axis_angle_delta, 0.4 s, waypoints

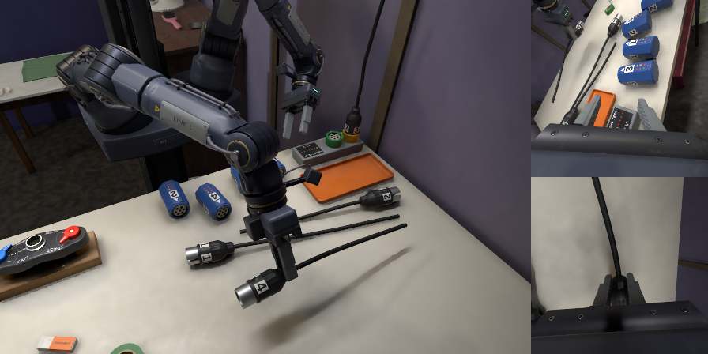R 782 -100 110, 49 -3 -87, 86 -17 49, 23. L 448 196 88, 55 -63 -55, -77 -13 -62, 62. Camera 1047 -342 646, -60 44 -67, 59 81 1

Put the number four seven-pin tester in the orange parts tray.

right position: -1.9 -1.7 2.0; rotation: 0.27 0.35 -0.90 17.1; gripper: 0.0
left position: -0.5 -5.8 0.0; rotation: 0.52 0.15 -0.84 27.2
